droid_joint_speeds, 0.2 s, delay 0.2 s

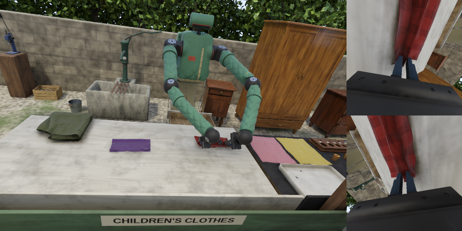R joints 68 5 -79 37 92 -113 -56, 880 -28 830, -67 0 -74, 74 0 -67, 11. L joints 79 17 -110 45 118 -103 -63, 878 177 829, -67 0 -74, -74 0 67, 11. Torso joints 763. Base. Camera 1838 -406 1565, -86 14 -48, 9 99 12

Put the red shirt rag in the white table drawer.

[0.00, 0.00, 0.00, 0.01, 0.00, 0.00, 0.00, 0.80, 0.00, 0.00, 0.00, -0.01, 0.00, -0.01, 0.00, 0.80, 0.000, 0.000, 0.000, 0.00]
